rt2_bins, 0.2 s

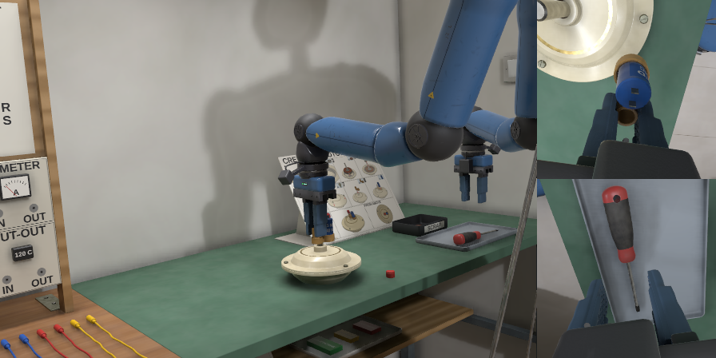R 290 -496 129, 0 -1 -100, 94 -35 0, 41. L 508 60 146, 0 0 -100, -91 42 0, 20. Base. Camera -80 1169 438, 53 -84 -14, -85 -53 -6

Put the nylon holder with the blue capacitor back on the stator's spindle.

0 128 128 128 128 128 128 143 141 97 148 128 127 118 255 128 128 128
